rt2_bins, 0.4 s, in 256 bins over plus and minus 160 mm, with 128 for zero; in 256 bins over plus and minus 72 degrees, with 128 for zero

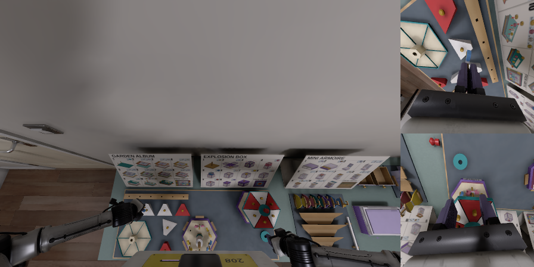R 22 -337 214, 0 0 -100, -25 97 0, 48. L 129 311 161, 0 0 -100, 81 -58 0, 5. Base. Head 0 69. Camera 216 0 995, 36 0 -93, 0 -100 0

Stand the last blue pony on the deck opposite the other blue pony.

0 128 128 128 128 128 128 126 93 52 136 128 128 61 254 128 128 128 128 128
